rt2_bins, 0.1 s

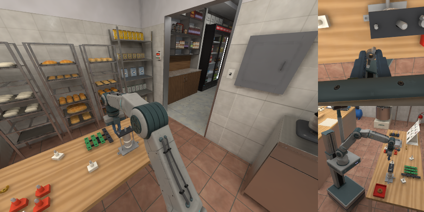R 593 237 241, -2 0 -100, 42 -91 -1, 17. Base. Camera 11 125 697, 85 -24 -47, -27 -96 0

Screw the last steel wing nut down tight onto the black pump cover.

0 137 129 127 129 127 128 255 128 128 128
